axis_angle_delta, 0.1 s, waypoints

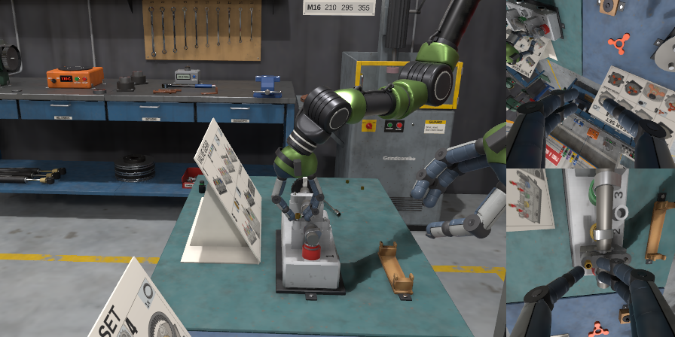R 543 146 162, -10 -1 -99, -99 -7 10, 18, tips 0 -18 145, 12 17 147, -12 17 147. L 410 574 357, 62 -33 -72, -1 91 -42, 36, tips 0 27 145, 12 -26 146, -12 -26 146. Base. Camera 602 1116 585, 4 -95 -32, -100 -5 1

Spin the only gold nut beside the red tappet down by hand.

right position: -1.7 -0.5 0.1; rotation: 0.03 -0.03 1.00 23.3; gripper: 1.8; thumb: 0.0 0.0 0.0; index: 0.0 0.0 0.0; middle: 0.0 0.0 0.0
left position: 0.0 -0.1 0.1; rotation: 0.20 0.40 -0.89 0.2; gripper: 3.5; thumb: 0.0 -0.1 -0.1; index: 0.0 0.0 0.0; middle: 0.0 0.0 0.0
base: 0.0 0.0 0.0
